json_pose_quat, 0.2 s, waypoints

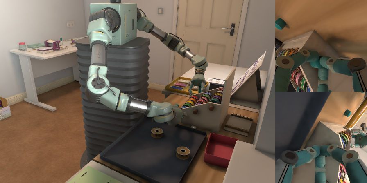R 446 -224 51, 21 83 -51, 12 49 86, 0, tips 0 -9 147, 7 1 145, -6 1 145. L 513 57 51, 2 -72 -69, 35 66 -67, 9, tips 0 7 141, 15 -4 145, -15 -3 145. Base. Camera 540 -1202 594, -28 88 -39, 95 31 1
{"right": {"position": [0.446, -0.224, 0.051], "rotation": [0.060, 0.106, 0.862, 0.491], "gripper": 0.000, "thumb": [0.000, -0.009, 0.147], "index": [0.007, 0.001, 0.145], "middle": [-0.006, 0.001, 0.145]}, "left": {"position": [0.513, 0.057, 0.051], "rotation": [0.077, 0.158, 0.907, -0.384], "gripper": 0.009, "thumb": [0.000, 0.007, 0.141], "index": [0.015, -0.004, 0.145], "middle": [-0.015, -0.003, 0.145]}, "base": [0.000, 0.000, 0.000]}

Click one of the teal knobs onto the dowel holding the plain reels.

{"right": {"position": [0.451, -0.204, 0.052], "rotation": [0.059, 0.105, 0.860, 0.496], "thumb": [0.000, -0.003, 0.144], "index": [0.002, 0.002, 0.144], "middle": [-0.001, 0.003, 0.144]}, "left": {"position": [0.508, 0.038, 0.051], "rotation": [0.074, 0.161, 0.903, -0.393], "gripper": 0.031, "thumb": [0.000, -0.013, 0.127], "index": [-0.026, 0.012, 0.109], "middle": [0.026, 0.012, 0.108]}}
